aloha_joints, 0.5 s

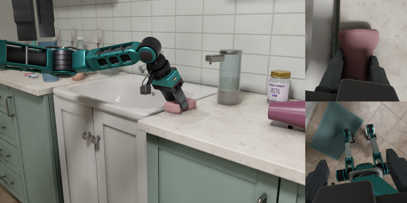R joints 131 14 -91 91 -50 98 -101, 347 0 1126, 0 0 -100, 0 -100 0, 94. L joints 70 41 -59 71 44 -82 60, 644 372 883, 44 28 -85, 60 -80 5, 40. Torso joints 119. Camera 536 -560 1145, 3 96 -26, 100 -3 -1
[1.216, 0.720, -1.030, 1.234, 0.769, -1.435, 1.053, 0.43, 2.279, 0.248, -1.586, 1.586, -0.878, 1.710, -1.758, 1.00, 0.119]

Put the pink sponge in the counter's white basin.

[1.240, 0.731, -1.020, 1.240, 0.782, -1.474, 1.031, 0.41, 2.280, 0.249, -1.586, 1.586, -0.877, 1.710, -1.758, 1.00, 0.118]
